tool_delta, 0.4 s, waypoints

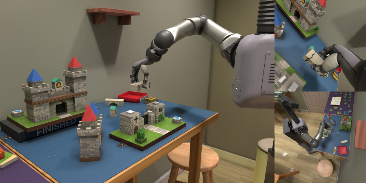R 8 192 921, -4 100 -7, -81 1 58, 30, tips 13 17 105, 17 60 106, 4 60 105, -10 59 102. Base. Camera 352, 0 24 97, 100 0 0

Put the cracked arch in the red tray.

R374612507501500493485t500508499i500495499m500499500r500499500 B500500500
